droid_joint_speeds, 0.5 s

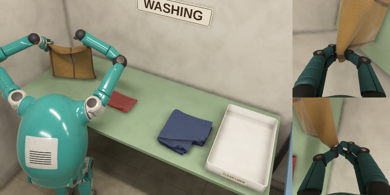R joints 145 58 -66 94 73 -95 65, 624 -90 348, 75 0 -66, 66 0 75, 0, tips 0 -4 145, 12 5 147, -12 0 147. L joints 142 82 -76 106 -103 80 -122, 629 226 296, 75 -1 -66, -66 1 -75, 0, tips 0 8 146, 12 -5 147, -12 -4 148. Torso joints 316. Base. Camera -1011 -591 1297, 75 4 -66, 8 -100 3

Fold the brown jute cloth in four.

[-0.07, 0.04, 0.06, 0.17, 0.40, -0.21, 0.16, 1.00, 0.000, 0.000, 0.000, 0.000, 0.000, 0.000, 0.000, 0.000, 0.000, -0.04, 0.06, 0.01, 0.14, 0.36, 0.21, 0.03, 1.00, 0.000, 0.000, 0.000, 0.000, 0.000, 0.000, 0.000, 0.000, 0.000, 0.000, 0.000, 0.000, 0.000]
